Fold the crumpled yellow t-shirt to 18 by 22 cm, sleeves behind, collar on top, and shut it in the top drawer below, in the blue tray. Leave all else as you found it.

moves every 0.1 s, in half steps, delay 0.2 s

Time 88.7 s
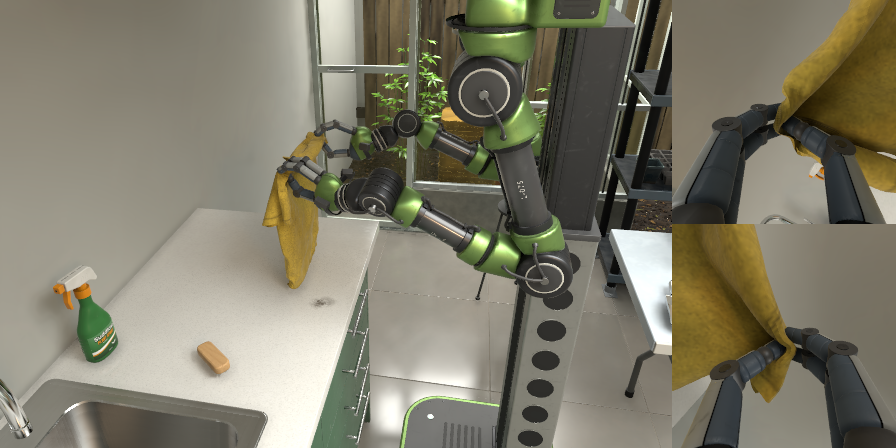C530 R485628593403475496524405518000t500495641i512507644m488507644e623651579 L468620523417469547481594529000t500504642i512494644m488494644e596651470

R547516492493508514500 L547504492513494514500
R545516493495508513500 L543504494512492512500
R542516492495508513500 L538504492512492512500
R539516493494506511500 L537502494512494512500
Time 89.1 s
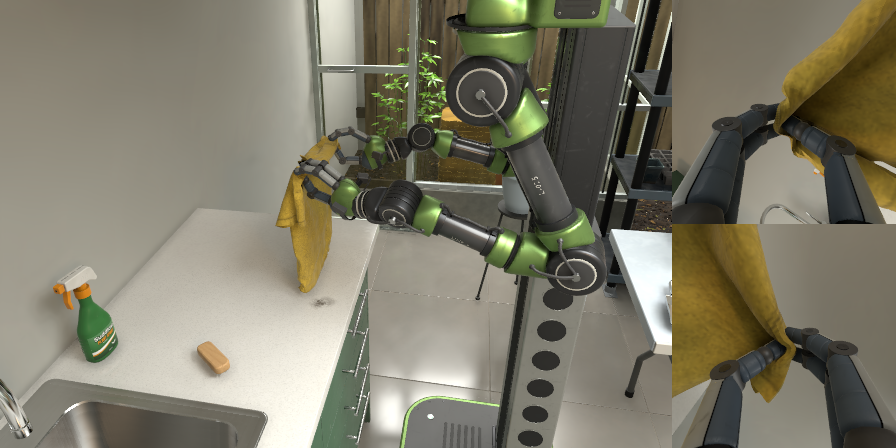C530 R493631591406467502533408520000t500495641i512507644m488507644e636644579 L477621521418458540472589536000t500504642i512494644m488494644e606645462

R534514493496506511500 L532502494511494510500
R529512496495506509500 L529502496509496509500
R520508495497504508500 L521500497
L513500499504498505500
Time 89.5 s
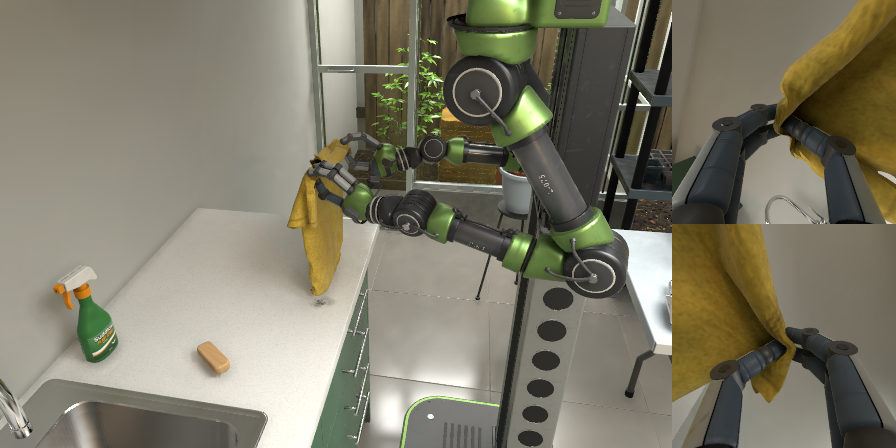C530 R501634590408460507540411522000t500495641i512507644m488507644e644638582 L484621520420450533465584541000t500504642i512494644m488494644e610640453

hold
hold
R500500500 L497500499500500500500
hold
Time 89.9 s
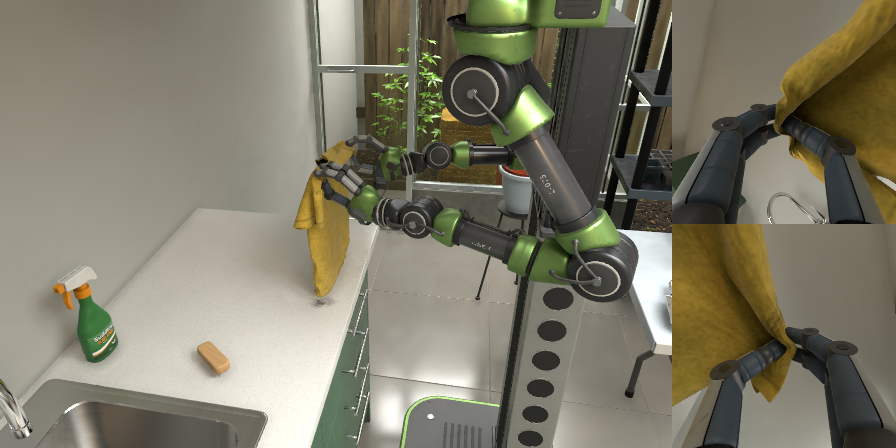C530 R503634589410457509544413522000t500495641i512507644m488507644e647637586 L487621520421447531462582543000t500504642i512494644m488494644e610638448

hold
hold
hold
hold
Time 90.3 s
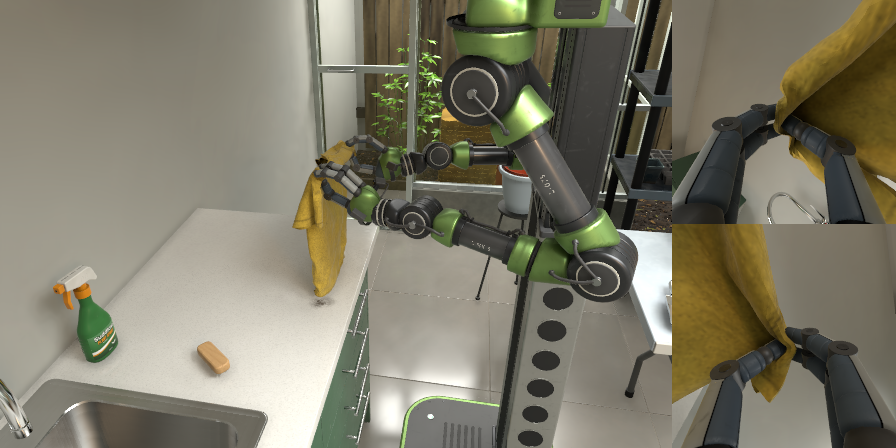C530 R503635589410457509544413522000t500495641i512507644m488507644e647636586 L487621519421447531462582543000t500504642i512494644m488494644e610638448

R498500501
R496502502 L496502502
R495502502
hold
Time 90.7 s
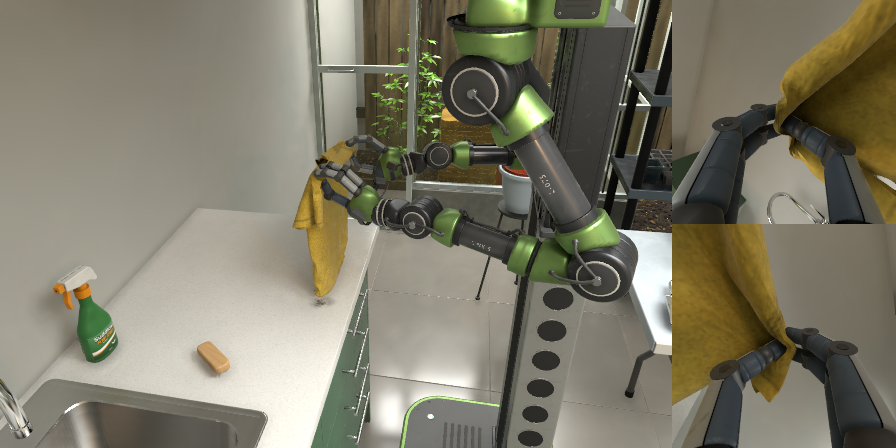C530 R503635589410457509544413522000t500495641i512507644m488507644e647636586 L487621519421447531462582543000t500504642i512494644m488494644e610638449

hold
hold
hold
hold
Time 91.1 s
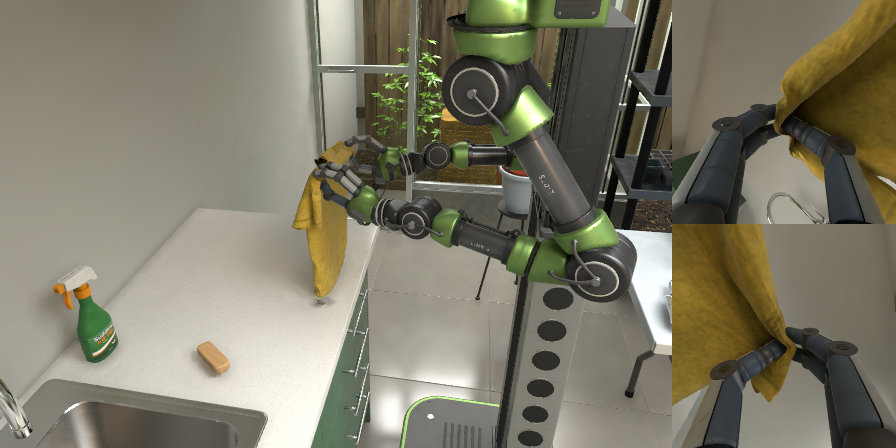C530 R503635589410457509544413522000t500495641i512507644m488507644e646637585 L486621520421447531462582543000t500504642i512494644m488494644e610638449

hold
hold
hold
hold
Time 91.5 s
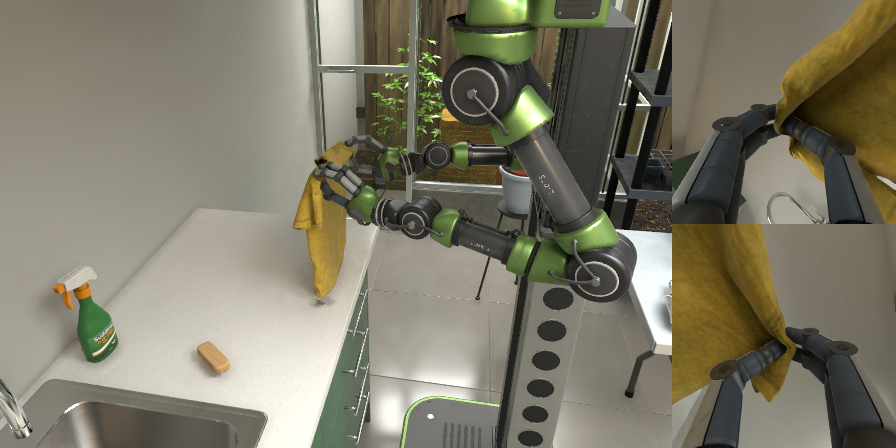C530 R503635589410457509544413522000t500495641i512507644m488507644e646637585 L486621520421447531462582543000t500504642i512494644m488494644e610638449

hold
hold
R495516502499500494500 L494516501498500495500
R488532503500500489500 L486530502495500489500
R480542505500500487500 L480542505493500485500
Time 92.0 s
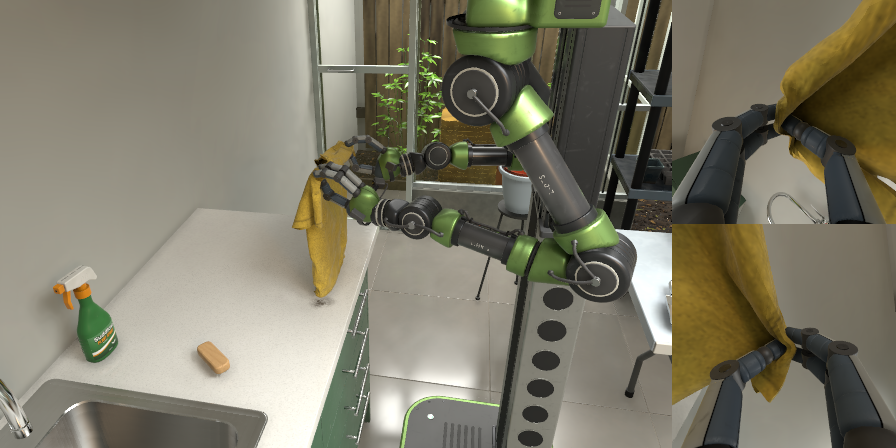C530 R503635589410457509544413522000t500495641i512507644m488507644e646637585 L486621520421447531462582543000t500504642i512494644m488494644e610638449

R475544507500500487500 L475546507494500483500
R468546508500500485500 L470546507493500484500
R465546509500502485500 L466546507492498482500
R460544509501502482500 L460544509490498483500
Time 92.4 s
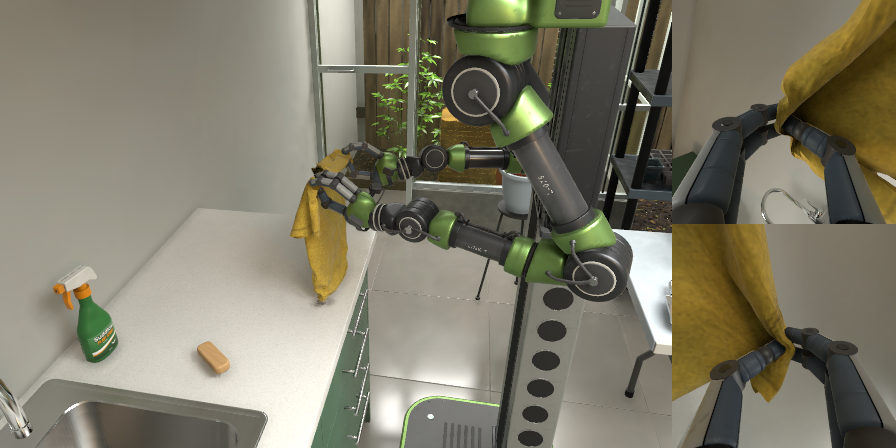C530 R500641590407463509538410522000t500495641i512507644m488507644e644639584 L483628520417454532468586540000t500504642i512494644m488494644e609640451

R458544510501504482500 L457542511489496481500
R454544510501504484500 L454542510489496481500
R452544511501504484500 L454544510489496481500
R452544511501502484500 L454544510490498483500
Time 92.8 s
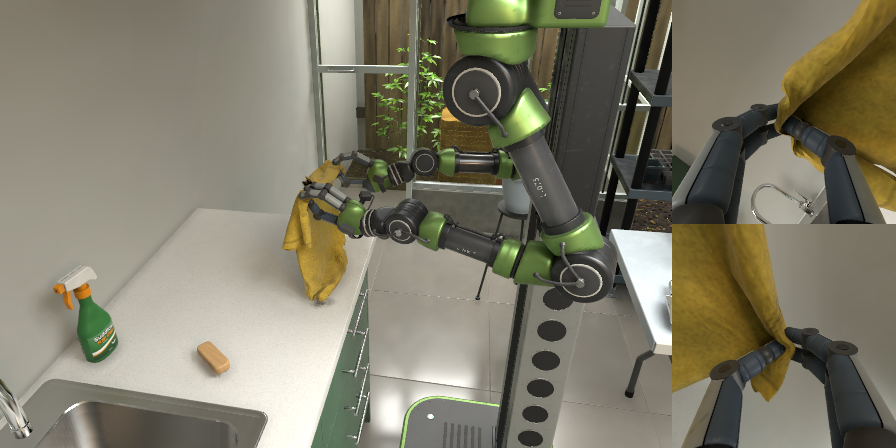C530 R493649592404473510529407522000t500495641i512507644m488507644e637643584 L477636522413465534477591535000t500504642i512494644m488494644e605644456

R453544513502502481500 L452544511490498483500
R454544510502502481500 L452542511492498482500
R452542511501502484500 L452542511491496480500
R452542511501504484500 L454542510489496481500
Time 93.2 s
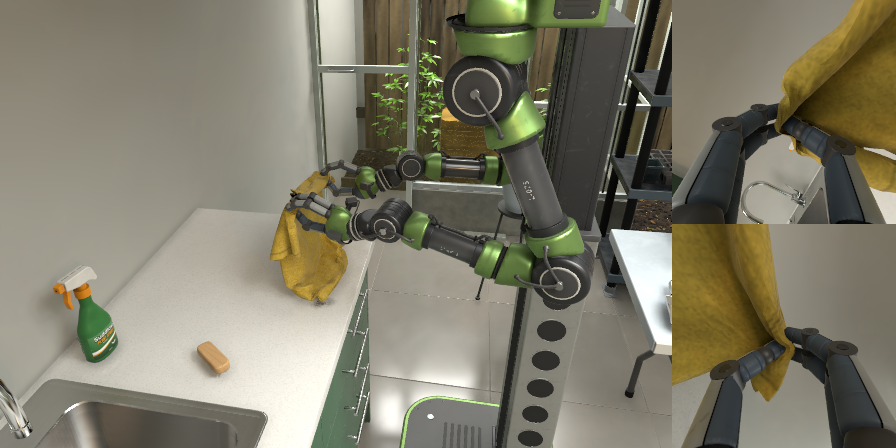C530 R485657594402482511520404520000t500495641i512507644m488507644e629648584 L468644524409476534486595529000t500504642i512494644m488494644e598649461

R452542511501504484500 L454542510490496483500
R454542510501504484500 L454542510490498483500
R456542509501502484500 L454542510490498483500
R456540509501502484500 L452542511489498481500
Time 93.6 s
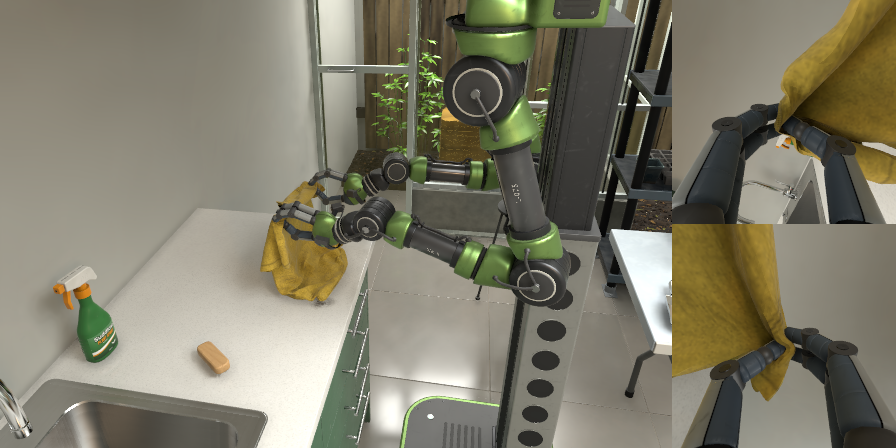C530 R476665596401491513511402519000t500495641i512507644m488507644e619653585 L460652526406489533496597523000t500504642i512494644m488494644e590653466

R456538509503502483500 L452542511490496483500
R456534509501504484500 L452540511493496484500
R458532510500504485500 L452540511493496485500
R460530509500504485500 L452538511493496485500
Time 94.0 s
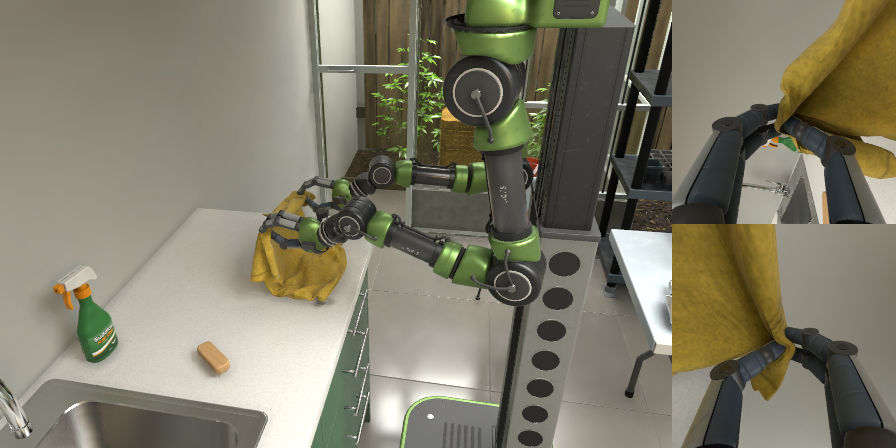C530 R468673598401501514502402518000t500495641i512507644m488507644e610656586 L451660528405500532506598517000t500504642i512494644m488494644e580656471

R462526508500504485500 L452538511494496487500
R462524508499504487500 L452538511494496487500
R462524508499504487500 L450538512494496487500
R462524508499504487500 L450536512496496486500
